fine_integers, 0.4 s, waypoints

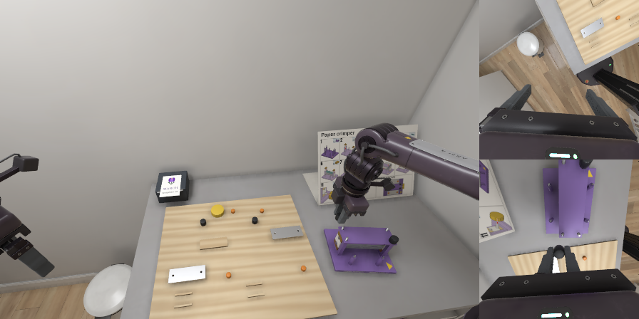R 437 -463 157, 1 0 -100, -96 28 -1, 21. L 452 268 352, 0 0 -100, -72 -70 0, 110. Base. Camera 136 -33 739, 73 -25 -64, -32 -95 0
43735,-46278,15690,-18869,25051,-44,2093,45215,26822,35178,28947,-12182,-71,11000,0,0,0

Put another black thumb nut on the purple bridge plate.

43843,-46094,15734,-18891,25072,-70,1184,45342,27056,35074,28925,-12168,-50,11000,-221,-518,-303
